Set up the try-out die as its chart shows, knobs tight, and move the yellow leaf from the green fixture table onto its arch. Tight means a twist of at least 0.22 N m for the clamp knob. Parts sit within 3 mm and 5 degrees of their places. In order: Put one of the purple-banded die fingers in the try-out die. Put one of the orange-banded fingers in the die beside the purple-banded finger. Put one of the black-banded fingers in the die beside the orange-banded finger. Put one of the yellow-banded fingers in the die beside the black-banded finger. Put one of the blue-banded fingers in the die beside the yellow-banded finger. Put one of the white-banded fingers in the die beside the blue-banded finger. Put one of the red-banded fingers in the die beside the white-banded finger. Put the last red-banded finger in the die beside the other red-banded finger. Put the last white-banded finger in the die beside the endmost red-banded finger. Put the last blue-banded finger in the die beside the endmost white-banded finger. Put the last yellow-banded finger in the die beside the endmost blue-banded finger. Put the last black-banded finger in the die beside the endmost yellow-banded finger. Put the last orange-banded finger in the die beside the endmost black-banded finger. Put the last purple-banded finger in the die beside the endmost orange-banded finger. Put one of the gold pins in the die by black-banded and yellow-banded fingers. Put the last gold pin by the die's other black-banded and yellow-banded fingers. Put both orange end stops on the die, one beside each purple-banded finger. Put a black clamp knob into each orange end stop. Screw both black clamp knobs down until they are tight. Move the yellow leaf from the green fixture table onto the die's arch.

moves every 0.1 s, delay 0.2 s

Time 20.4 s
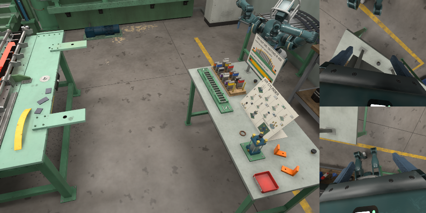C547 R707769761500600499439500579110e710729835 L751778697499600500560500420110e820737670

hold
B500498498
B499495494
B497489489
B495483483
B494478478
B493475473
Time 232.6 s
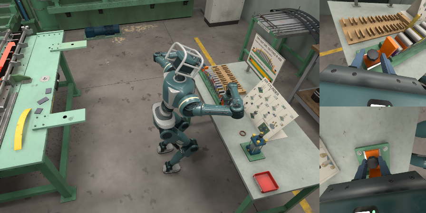C547 R636829557502600501404502472032e623763483 L608826688580552469464500407046e491797689

L500501501500490516500
L500501501500489515500
L500501500500489515500
L500501500500490516500
L500501501499490516500
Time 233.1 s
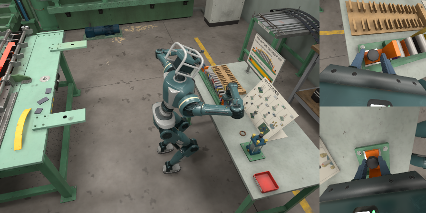C547 R636829557502600501404502472032e623763483 L608826689566573483483492402046e497790692

L500501501499489516500
L500501500500489516500
L499501500500490516500
L499501501500490516500
L499501501500490516500
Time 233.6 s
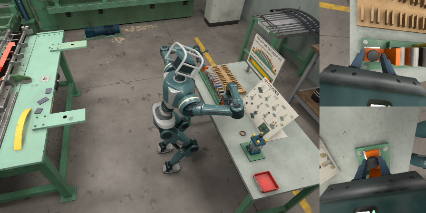C547 R636829557502600501404502472032e623763483 L608827689544589493506489401046e509784696

L499501500500490516500
L499501500500490515500e528485500
L499501500500490515500
L499500500500490516500
L499502500500492513500
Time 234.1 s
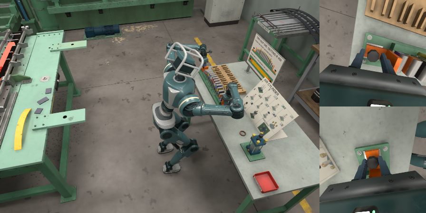C547 R636829557502600501404502472032e623763483 L607828689517599498527494404046e523778698

hold
L499500500
L499500500500500500500
hold
L501500499
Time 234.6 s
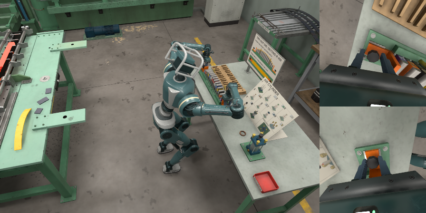C547 R636829557502600501404502472032e623763483 L607828689500600499538499408046e532774697

L501501499501500500500
L501502499501500499460
L500501499501500500460
L500500500500500500460
hold
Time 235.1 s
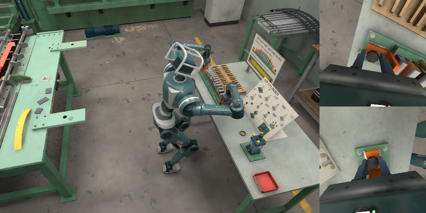C547 R636829557502600501404502472032e623763483 L607828688500600500538500408036e532774697

hold
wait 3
R500501500500521500500e499495502 L501500500500521500500
R500501500500541500500 L501500500500541500500
R500501500501549500500 L500500500500548500500
R500501500501549500500e498493501 L500500500500549500500
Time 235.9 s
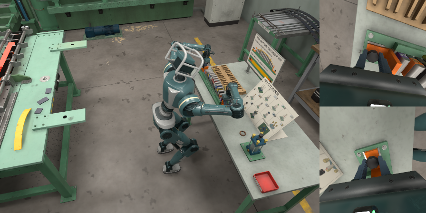C547 R636829557502600501400502493032e623762483 L607828688500600500518500402032e532774697

R500501500501549500500 L500500500499550500500
R500501500501549500500 L501500500499549500500
R500501500501550500500 L501500500499549500500e499498500
R499501500501549500500 L501500500499549500500
R499501500501549500500e498493502 L501500500500549501500
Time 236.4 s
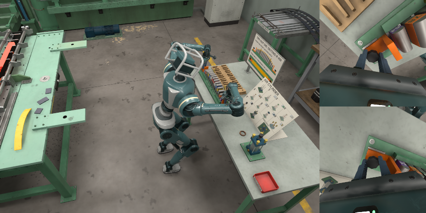C547 R636829557502600500434501575032e622759484 L607828688501600501433501426032e532775697

R499501500501549501500 L501500500500549501500
R499501500501549501500e497491502 L501500501499549501500
R499501500502549500500 L501500501499549501500
R499501500502549500500 L501500501500550501500
R499501501502549500500 L501500501500550501500e502496499
